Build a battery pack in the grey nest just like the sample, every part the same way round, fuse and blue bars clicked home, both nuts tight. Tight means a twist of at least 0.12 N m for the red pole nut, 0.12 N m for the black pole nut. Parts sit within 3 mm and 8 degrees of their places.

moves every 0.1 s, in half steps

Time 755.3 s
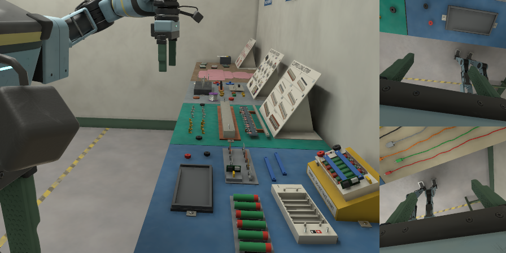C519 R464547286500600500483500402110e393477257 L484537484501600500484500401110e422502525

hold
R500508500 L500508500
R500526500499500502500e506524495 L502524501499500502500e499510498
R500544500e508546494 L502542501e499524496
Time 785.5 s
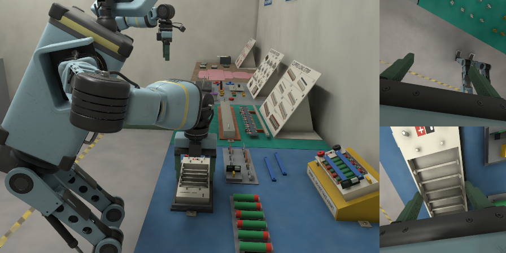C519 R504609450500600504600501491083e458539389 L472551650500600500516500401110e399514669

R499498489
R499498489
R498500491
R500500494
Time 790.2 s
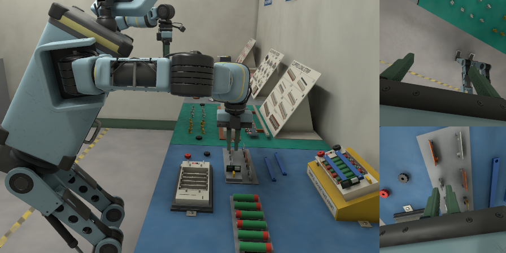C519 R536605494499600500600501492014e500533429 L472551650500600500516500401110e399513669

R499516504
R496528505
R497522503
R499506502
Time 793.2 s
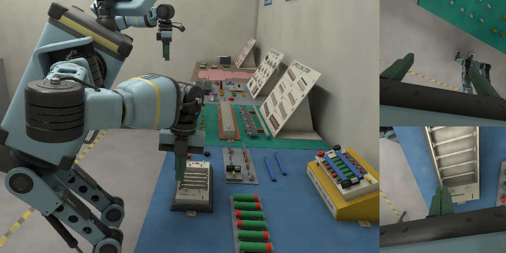C519 R494602435495600500600505492000e440541383 L471551650500600500516500401110e399513669

hold
hold
hold
R500502500
R500506500499500502500
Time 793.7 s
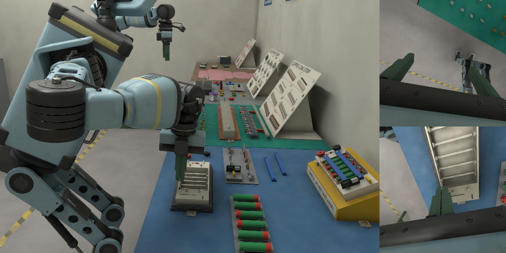C519 R494602435494600500600505492000e441541383 L471551650500600500516500401110e399513669

R498506499
R496504499
R496504499
R498506499
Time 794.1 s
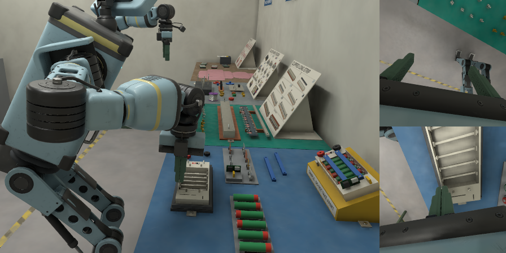C519 R494603435494600499599506492000e441541383 L471551650500600500516500401110e399513669

R500508500501500498500
R500510500499500496500
R499512502500500494500
R499512502500500494500
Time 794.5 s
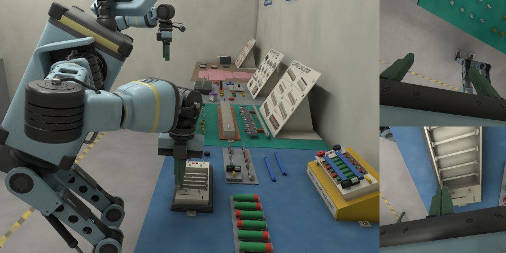C519 R493605435496600499600503492000e440541383 L472551650500600500516500401110e399513669

R500510500499500496500
R501510498
R500510500501500498500
hold
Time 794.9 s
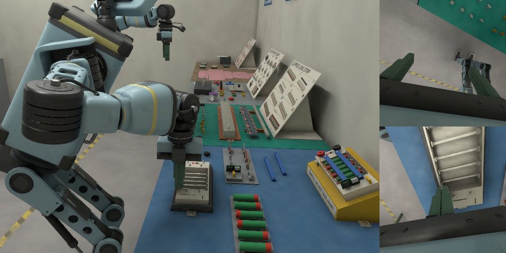C519 R493607435499600499600501492000e439542383 L472551650500600500516500401110e399513669

hold
R500500500500500500514
hold
hold
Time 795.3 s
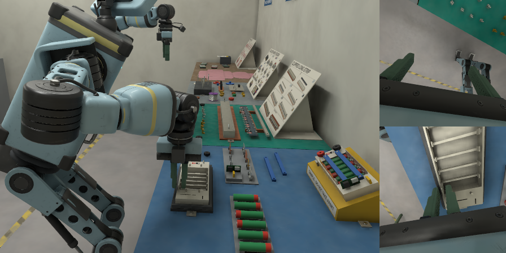C519 R493607435499600499600501492014e439542383 L472551650500600500516500401110e399513669

hold
hold
hold
R500484500e496506501
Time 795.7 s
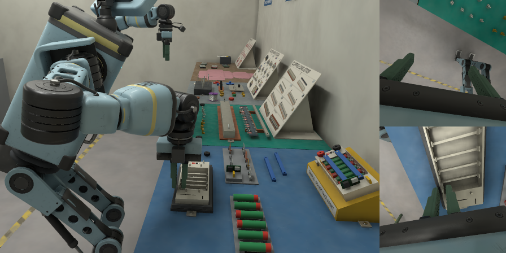C519 R493607435499600499600501492014e439542383 L472551650500600500516500401110e399513669

R505468506
R530476532
R558492563
R573500578e625468537
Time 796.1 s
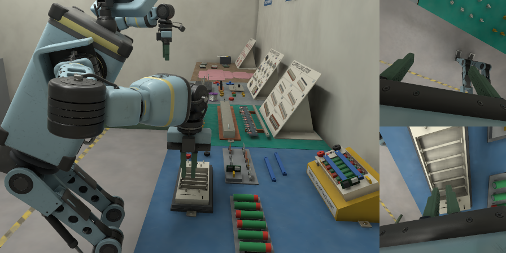C519 R502603444499600499600501492014e449540385 L471551650500600501516500401110e399514669

R574500581
R573500578
R570502579
R573500578
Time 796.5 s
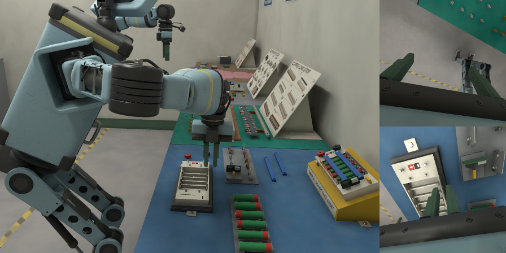C519 R518603461499600499600501492014e473534397 L471551650500600501516501401110e399514669

R573500578e585482573
R573500578
R573498578
R572500580
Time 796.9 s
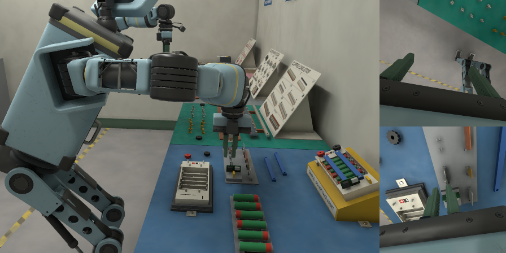C519 R533603478499600499600501492014e491532414 L471551650500600501516500401110e399514669

R573502578
R571508578
R564514571501500498500e543510586
R541510544e525504556
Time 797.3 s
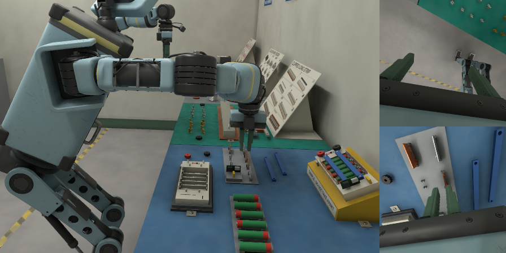C519 R548605494498600500600502492014e502534433 L472551650500600501516500401110e399514669

R515504513e506498516
hold
hold
hold
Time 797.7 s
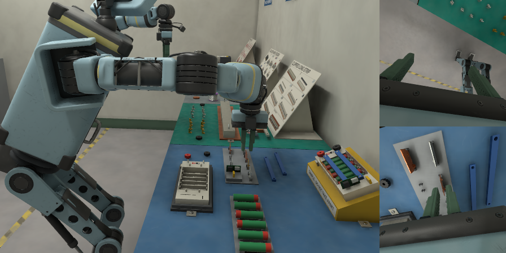C519 R548605494499600500600501492014e503534435 L471551650500600501516500401110e399513669

hold
R499514502
R499528502
R500524500
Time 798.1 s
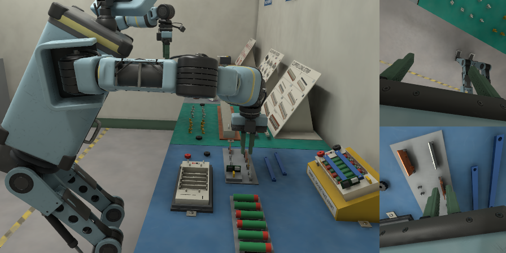C519 R548609494499600500600501492014e503535435 L471551650500600500516500401110e399513669

R500508500
hold
R500498500501500498486
hold
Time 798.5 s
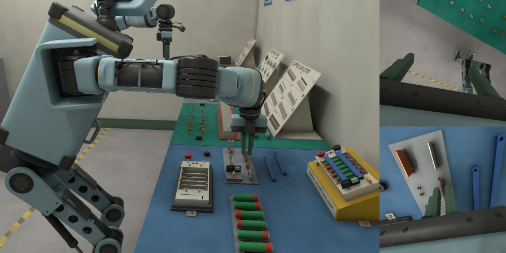C519 R548609494500600500600500492003e503536435 L471551650500600500516500401110e399513669

hold
hold
hold
hold
R502488501
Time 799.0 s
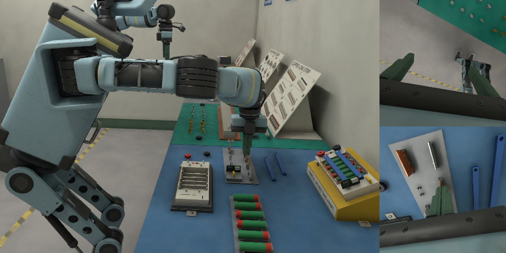C519 R548609494500600500600500492000e503536435 L471551650500600500516500401110e399513669

R497474497
R479454479500500500500
R455444455499500502500
R439456440e460472425
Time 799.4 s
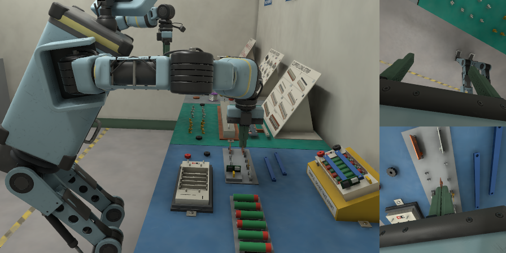C519 R542599488499600500600501492000e500532428 L472551650500600500516500401110e399513669

R428480433499500502500e451482419
R425496430499500504500
R424500427
R426500428501500504500
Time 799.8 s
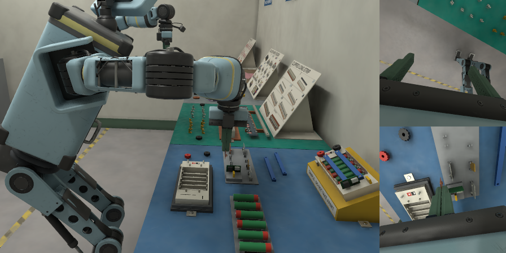C519 R526597473498600500600502492000e488530411 L472551650500600500516500401110e399513669

R424500427
R423500429
R425500430499500504500
R427500430
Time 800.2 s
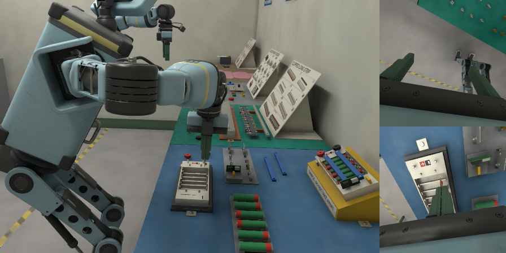C519 R510598458496600500600504492000e472533396 L471551650500600500516500401110e399513669

R427502430
R428516433499500502500
R437528439
R461520463
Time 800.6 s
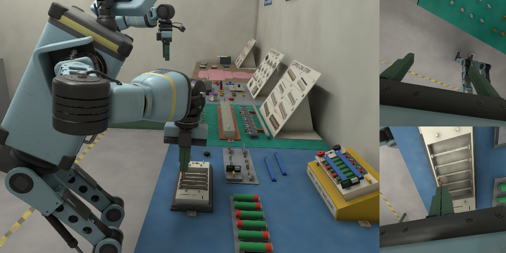C519 R495601444496600500600504492000e451539386 L471551650500600500516500401110e399513669

R487508488499500502500
hold
hold
hold
hold
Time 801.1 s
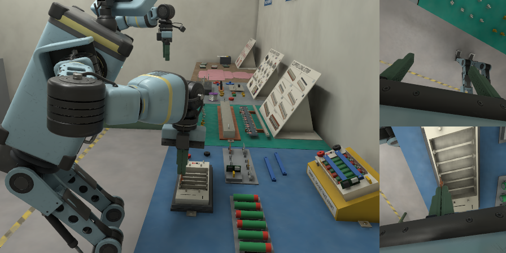C519 R495602444495600499600505492000e449539385 L471551650500600500516500401110e399513669

R500502500
R498506499499500502500
R496508499
R496506499
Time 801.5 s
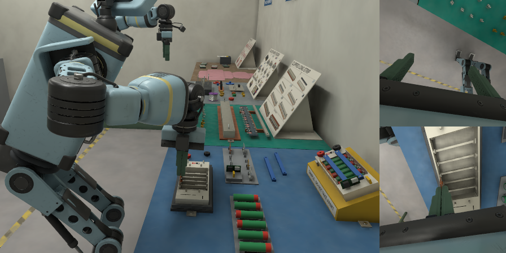C519 R494603444494600499599506492000e449539385 L472551650500600500516500401110e399513669

R496504501
R498504501
R500508500
R500510500501500496500
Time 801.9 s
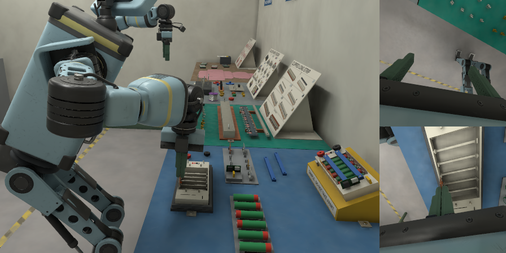C519 R494604444494600499600505492000e449540385 L472551650500600500516500401110e399513669

R500510500500500494500
R498510499500500494500
R500512500500500494500
R500512500
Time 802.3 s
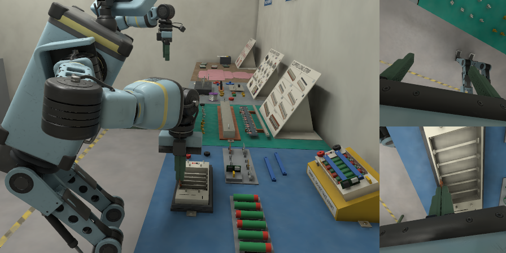C519 R494607444499600499600501492000e447540385 L472551650500600500516500401110e399513669

R500510500
hold
hold
R500502500500500500514
hold
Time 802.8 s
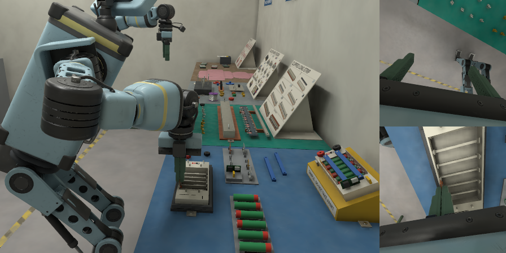C519 R494607444499600499600500492000e447540385 L471551650500600500516500401110e399513669

hold
hold
hold
hold
R500482500
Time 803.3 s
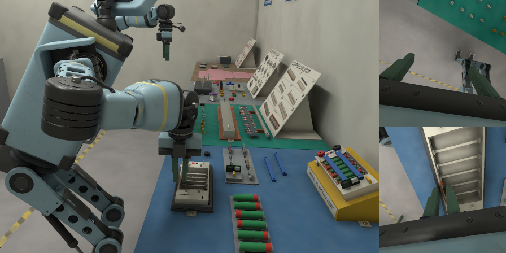C519 R494607444499600499600501492014e447540385 L472551650500600500516500401110e399513669

R505466506
R523466536
R544478570e598472536 Le500502500
R557490590
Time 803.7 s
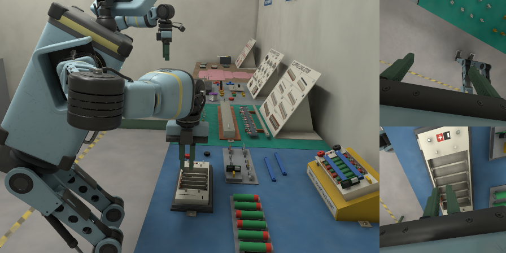C519 R500601454500600499600500492014e457538388 L471551650500600501516500401110e399513669

R558496591
R556500592
R557500590
R558500593e587484580
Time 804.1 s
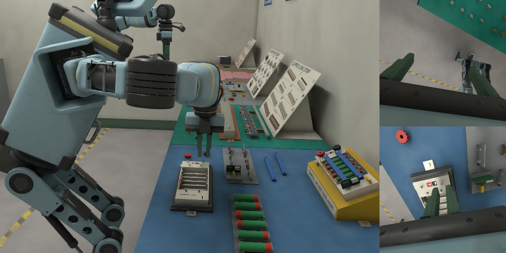C519 R513601473499600499600501492014e480532403 L471551650500600501516501401110e399513669

R558502593e579484586
R558500593e570488588
R558500591e561494589
R557500590
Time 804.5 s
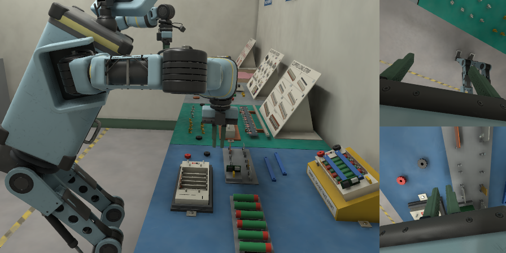C519 R526601493499600499600501492014e496530422 L471551650500600501516500401110e399513669

R557502590
R555516588
R549526579
R531520549
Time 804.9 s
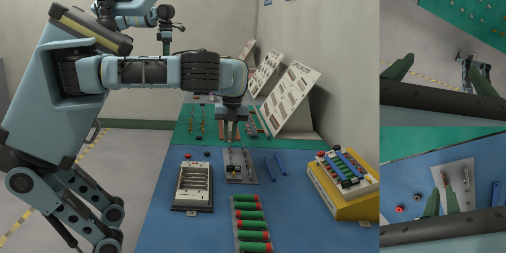C519 R536605511498600499600501492014e505533442 L472551650500600501516500401110e399513669

hold
hold
hold
hold
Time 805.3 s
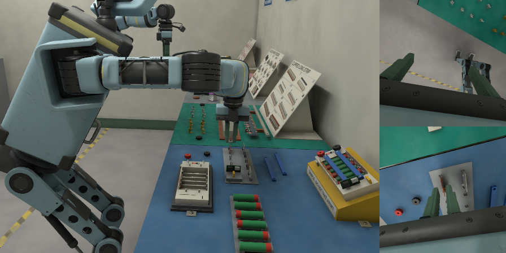C519 R537605511499600499600501492014e506534444 L471551650500600500516500401110e399513669

hold
R500516500
R499530498e501508502
R499524498
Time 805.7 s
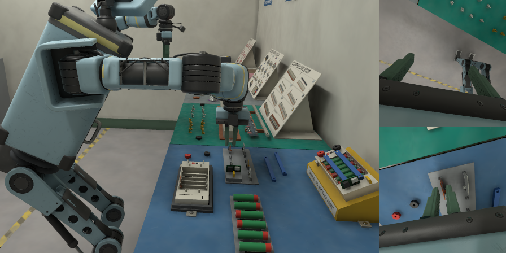C519 R537609511499600499600501492014e506535444 L472551650500600500516500401110e399514669

hold
R499500502502500501500
R500500500502500501486
hold
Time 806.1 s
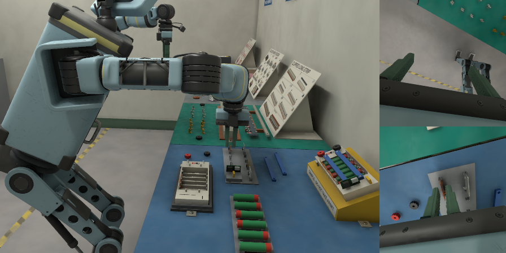C519 R537609511499600500600501492006e506535444 L471551650500600500516500401110e399514669

R500500500
hold
hold
hold
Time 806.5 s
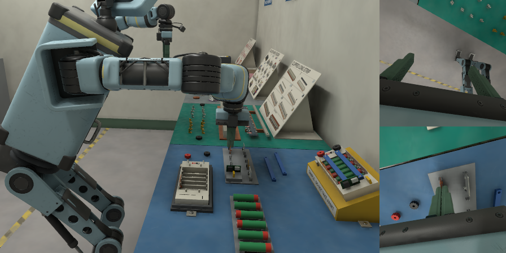C519 R537609511499600500600501492000e506535444 L471551650500600500516500401110e399513669

R500470500
R497442495
R477438466
R451456433499500502500
